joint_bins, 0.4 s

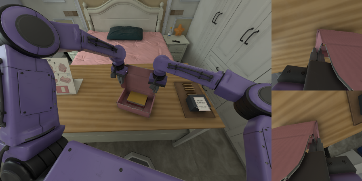R joints 104 11 74 78 -47 -95 94, 532 12 196, 4 -1 -100, -2 -100 0, 6. L joints 141 14 11 93 -7 -60 23, 543 249 197, 0 0 -100, -14 -99 0, 6. Torso joints 805. Base. Head 16 52. Camera 123 22 684, 60 18 -78, 28 -96 0

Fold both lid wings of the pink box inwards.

146 133 106 189 59 170 191 10 154 114 112 183 104 213 144 10 128 128 128 128 128 128
